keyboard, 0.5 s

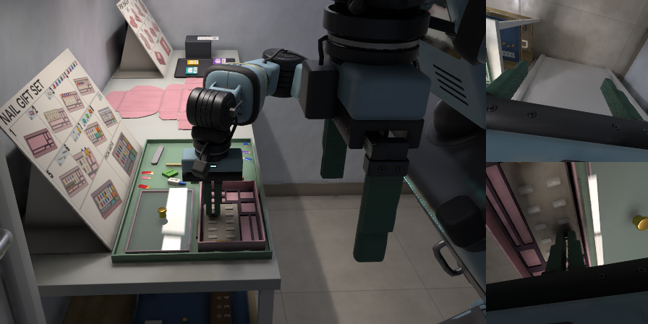R -51 506 771, 0 100 0, -100 0 -5, 5. L 91 204 326, 0 100 0, 5 0 -100, 110. Base. Camera 536, 1 46 89, 100 -2 0

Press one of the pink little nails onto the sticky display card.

R> a10 r25 w41 e2 z3
